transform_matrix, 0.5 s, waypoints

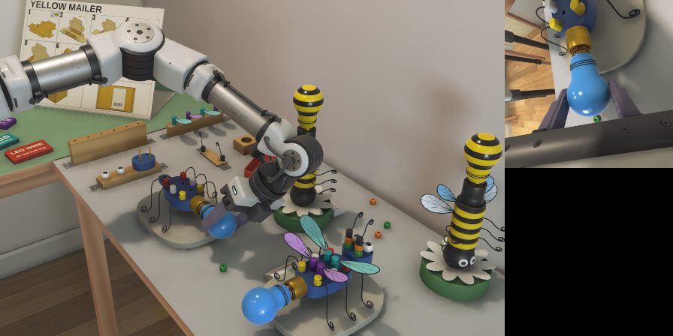R 639 -217 824, -41 50 -76, 88 1 -47, 57. Base. Camera 135 -984 1493, 52 69 -51, 80 -60 0
matrix: 0.227 0.882 -0.414 0.639 0.864 0.014 0.504 -0.217 0.450 -0.472 -0.758 0.824; gripper: 0.057
base: 0.000 0.000 0.000

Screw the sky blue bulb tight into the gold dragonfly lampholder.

matrix: 0.219 0.895 -0.389 0.639 0.861 0.010 0.508 -0.216 0.458 -0.446 -0.769 0.824; gripper: 0.068
